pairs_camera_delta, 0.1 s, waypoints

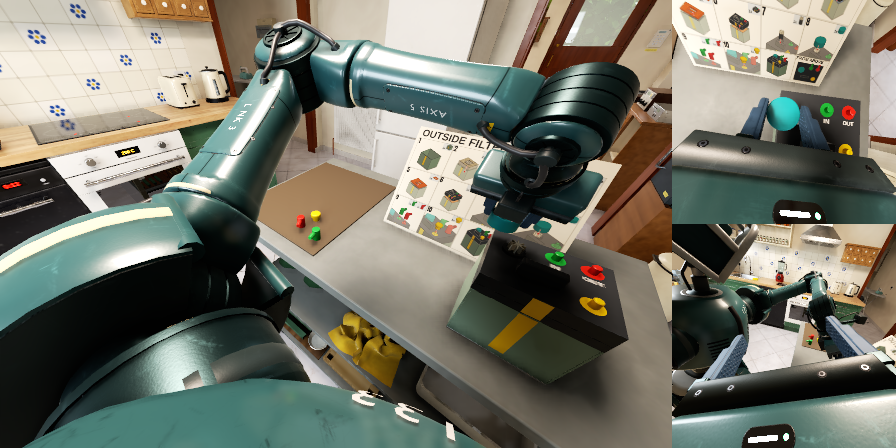R 308 10 39, -89 -23 40, 40 -81 43, 110. L 279 -17 363, 41 34 85, 73 43 -53, 42. Base. Head 48 39. Camera 455, 0 -78 -63

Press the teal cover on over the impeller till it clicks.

R: position x=+0 y=+0 z=+1 | L: position x=+28 y=+28 z=-3 rotation rx=-0.1 ry=+0.3 rz=-0.1 grip=-10 | base forward=+0 left=+0 turn_left=+0.0 | head pan=-0.2 tilt=+0.0
